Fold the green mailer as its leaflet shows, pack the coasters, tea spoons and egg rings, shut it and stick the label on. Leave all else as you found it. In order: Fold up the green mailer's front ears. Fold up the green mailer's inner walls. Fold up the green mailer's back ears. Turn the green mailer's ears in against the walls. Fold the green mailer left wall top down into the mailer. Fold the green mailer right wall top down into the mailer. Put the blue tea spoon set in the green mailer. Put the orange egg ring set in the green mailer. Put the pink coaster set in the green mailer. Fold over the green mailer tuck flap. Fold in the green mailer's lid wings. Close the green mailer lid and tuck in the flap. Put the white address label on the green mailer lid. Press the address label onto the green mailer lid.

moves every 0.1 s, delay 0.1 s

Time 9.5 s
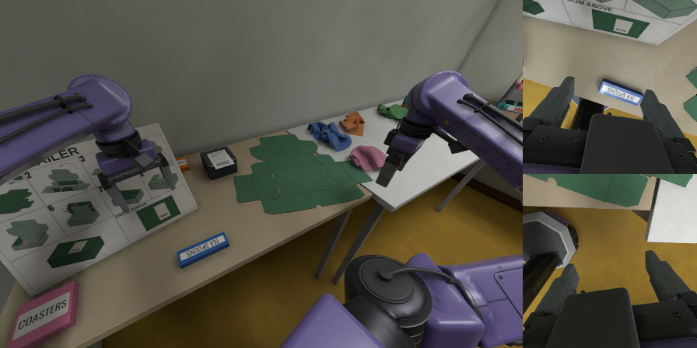C540 R589586353500600500576500565094e611559277 L431583330500600500576500565094e431531246 E459539

hold
R500498500 L500498500
R500492500e500493500 L500493500e500493500
R500485500e500485500 L500485500e500484500
R500477499e500477500 L500476500e500476500
R500471499e499472500 L500470499e500474500
R500468499e499470500 L500469499e501475500
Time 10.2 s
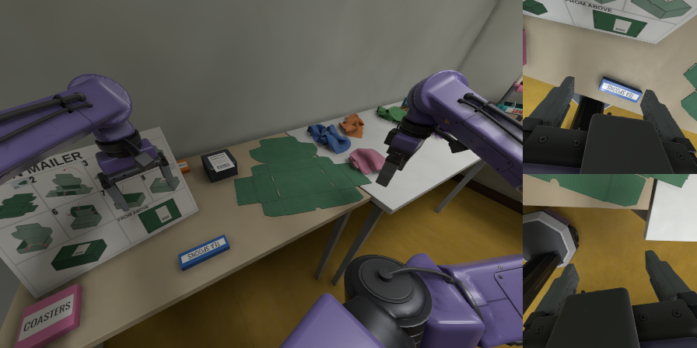C540 R589586353500600500576500565094e611559277 L431583330500600500576500565094e432531246 E459539

R500471500e499473500 L499472500e501476500
R499475500e500475500 L499475500e500476500
R500477500e500476500 L500477500e500476500
R500477500e500477500 L500478500e500476500
R500476500e500477500 L500477500e500476500
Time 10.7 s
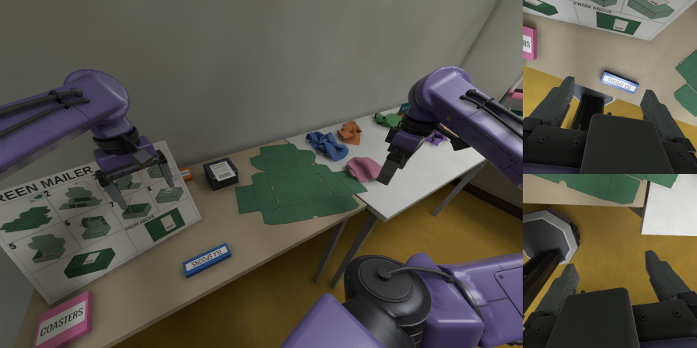C540 R589584353500600500576500565094e611556277 L431582330500600500576500565094e432530246 E459539

R500475500e500476500 L500475500e500475500
R500476500e500475500 L500475500e500475500
R500477500e500477500 L500477499e499475500
R500482499e501481499 L500482499e499476499
R499489499e501488500 Le499484499
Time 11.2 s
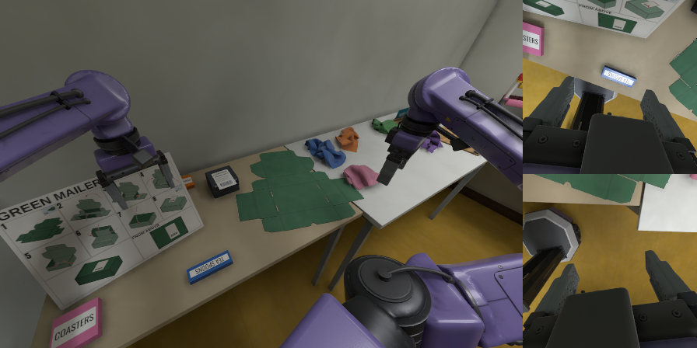C540 R589585353500600500576500565094e611558277 L431582330500600500576500565094e432531246 E459539

hold
hold
R500500501
hold
hold
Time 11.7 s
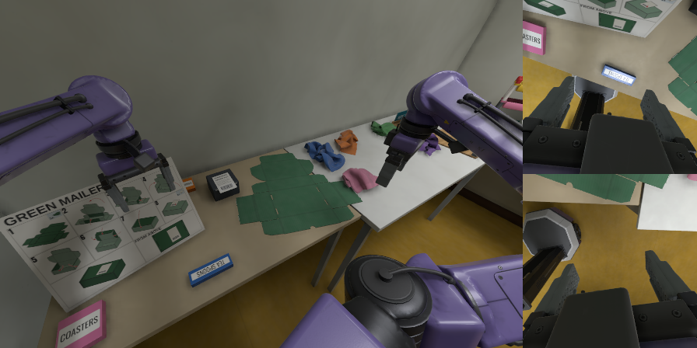C540 R588586353500600500576500565094e612559277 L431584330500600500576500565094e432531246 E459539

L500499500
B499500497
B496500490
B491500480
R502499498 B487500470
L503498498 B483501461
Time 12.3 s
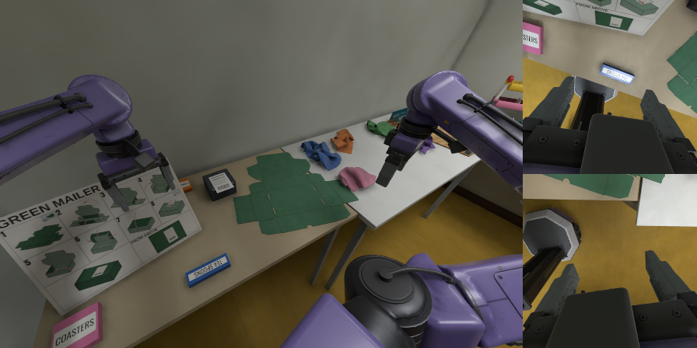C540 R589586352500600500576500565094e612559276 L432584330500600500576500565094e432531246 E459539

R503499498 B479501453
B476501446
L501499500 B473501440
R501499498 B470502432
B467502426
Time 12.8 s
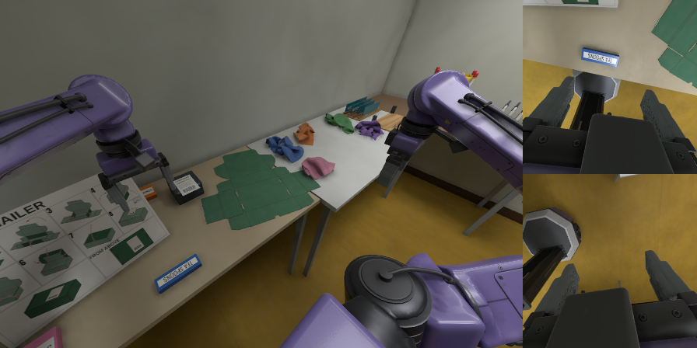C540 R589586352500600500576500565094e612559276 L432583330500600500576500565094e432531246 E459539

B466502423
B464503420
B463503417
B462503416
B463503417
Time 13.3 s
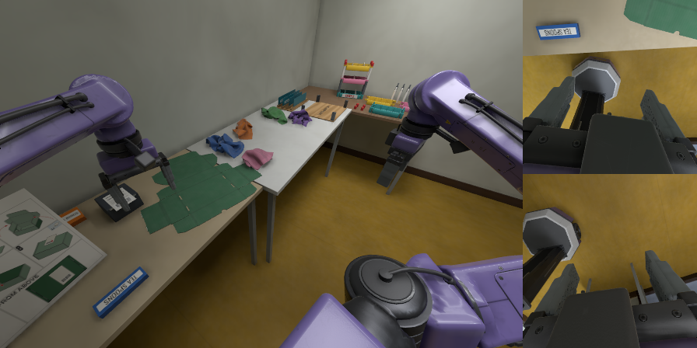C540 R589586352500600500576500565094e612559276 L432583330500600500576500565094e432532246 E459539

L500499499 B463503417
B464503419
B465503423
L499500499 B467503427
B469502433
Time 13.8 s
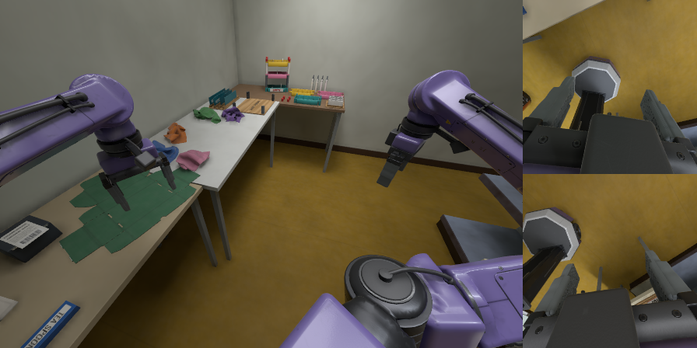C540 R589586352499600500576500565094e614559272 L432583330500600500576500565094e433532247 E459539

B472502439
R498500500 B475502445
B479502451
L498500500 B482501461
R498499501 B486501470
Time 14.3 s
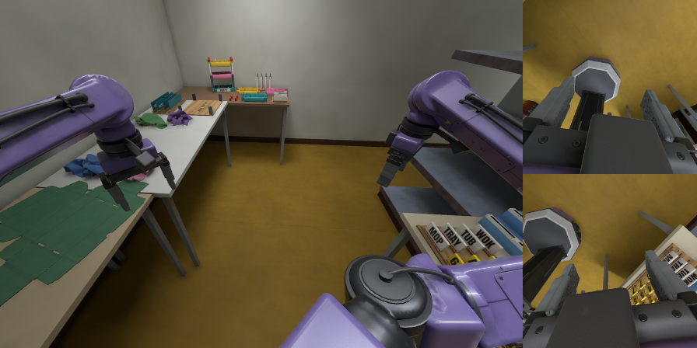C540 R589586352499600500576500565094e611559276 L432583330500600500576500565094e431532247 E459539

B490501478
R497499501 B495501486
L497501500 B500501494
B507501497
B516501496
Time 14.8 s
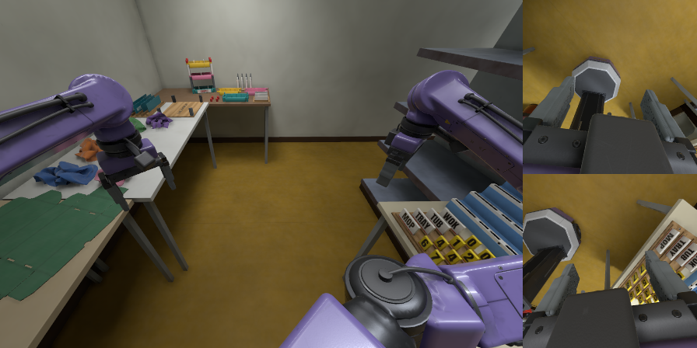C540 R588586353499600500576500565094e611559277 L431583330500600500576500565094e431531247 E459539

B526501494
B535500491
B544500488
B551500488
B558499488
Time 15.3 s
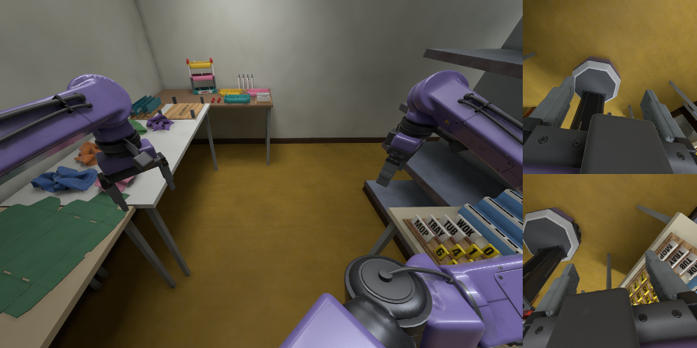C540 R589586353499600500576500565094e611559277 L431583330500600500576500565094e431531247 E459539

R498500501 B563499486
B567499487
B570499489
B572499488
L500500500 B572499488
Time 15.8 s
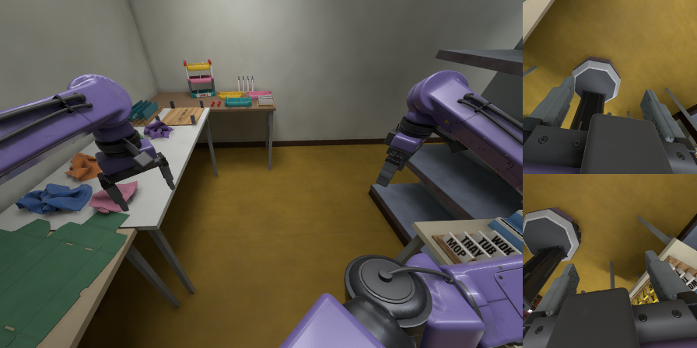C540 R588586353500600500576500565094e611559277 L431583330500600500576500565094e431531246 E459539

B570498489
B567498489
B564499492
B559499494
B552499494
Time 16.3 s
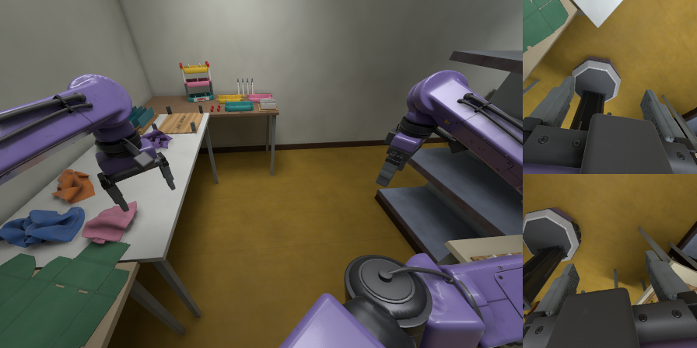C540 R589586353500600500576500565094e611559276 L431583330500600500576500565094e432531246 E459539

B545499494
B537499497
B528499498
B518499499
hold
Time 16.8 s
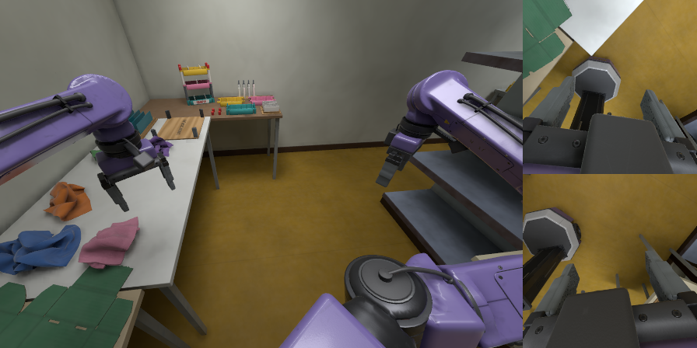C540 R589586352500600500576500565094e611559276 L431584330500600500576500565094e432531246 E459539

B502499506
B500499515
B500499526
R497500502 B499499538
L497501500 B500499548
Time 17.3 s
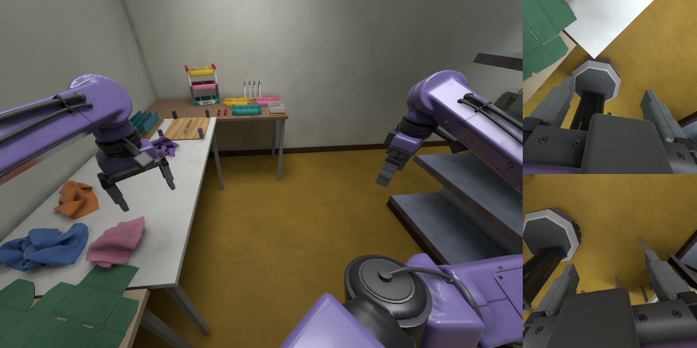C540 R588586353499600500576500565094e611559277 L431583330500600500576500565094e431531247 E459539

B500499558
R499499499 B500499565
L499500499 B500499572
B500499576
R499500500 B500499580
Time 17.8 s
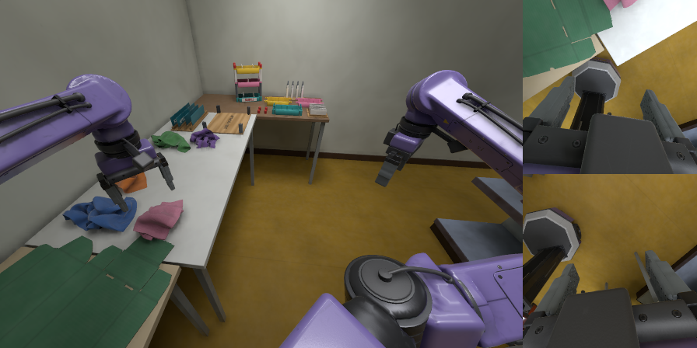C540 R588586353499600500576500565094e611559277 L431583330500600500576500565094e431531246 E459539

R499500500 L499500499 B500499581
B501499580
B501499577
B501499573
B500499568
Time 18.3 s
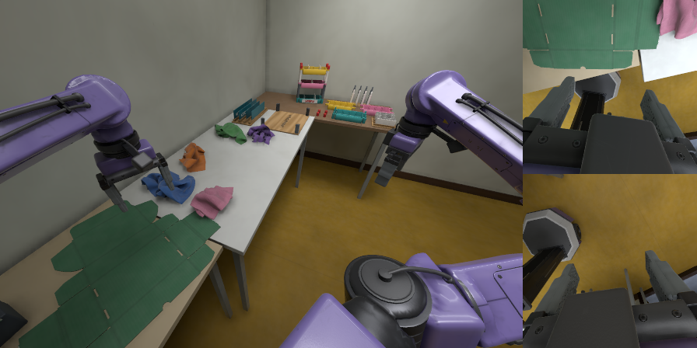C540 R588586353500600500576500565094e610559280 L431583330500600500576500565094e431531244 E459539

B500499560
B501499550
L501499500 B501499539
R501500500 L501500501 B501499529
R502500500 B500499518
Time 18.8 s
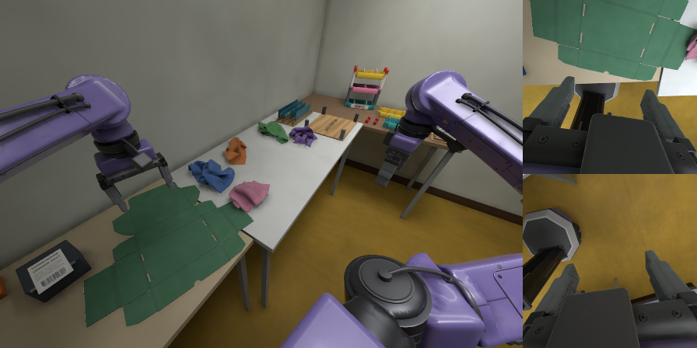C540 R588586353500600500576500565094e611559278 L431583330500600500576500565094e431531245 E459539

R502500499 L502500500
R502500498
hold
hold
hold
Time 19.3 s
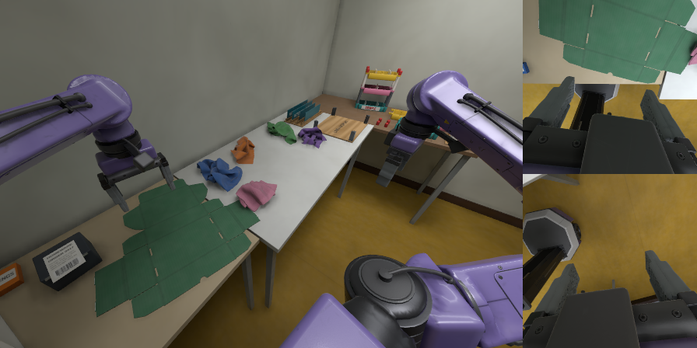C540 R588586353500600500576500565094e611559277 L431583330500600500576500565094e431531246 E459539

hold
hold
B500500500
E511502
E536508
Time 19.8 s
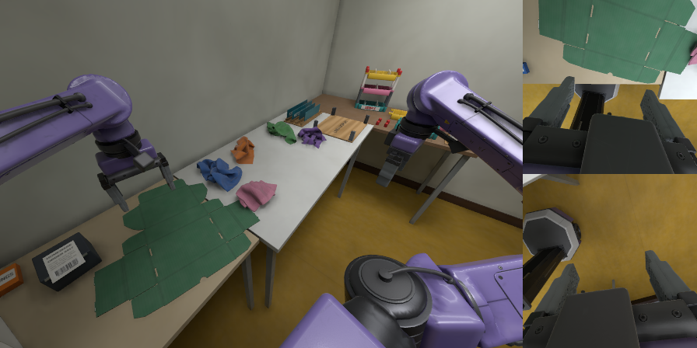C540 R589586352500600500576500565094e611559276 L431583330500600500576500565094e432531246 E459539

E570516
E603523
E627529
E638531
E633530
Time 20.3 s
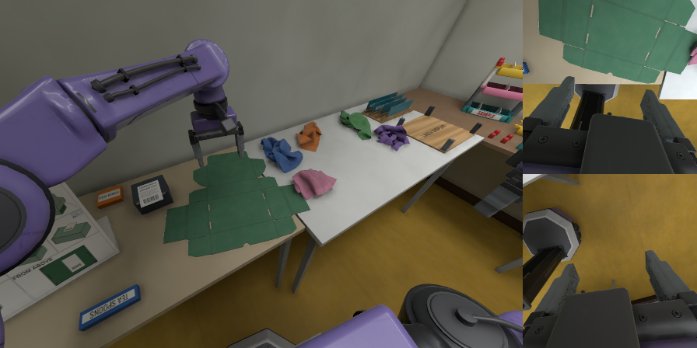C545 R632584303500600500597500526094e621557224 L481581350500600500596500526094e445529274 E484545

E614525
E581518
hold
hold
hold
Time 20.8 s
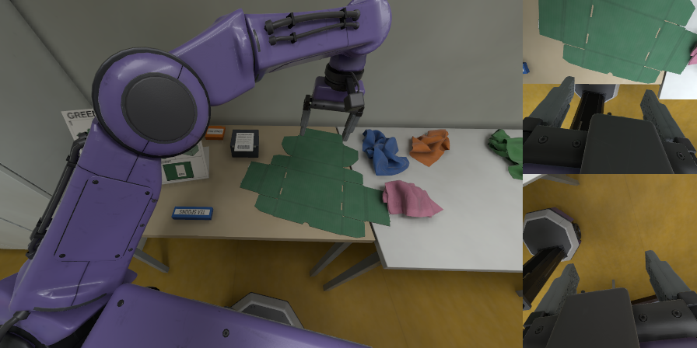C552 R651582232500600500597500477094e603555169 L539579345500600500598500478094e472527295 E513551

hold
hold
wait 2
Le498502503
Le493506511
Le489510517
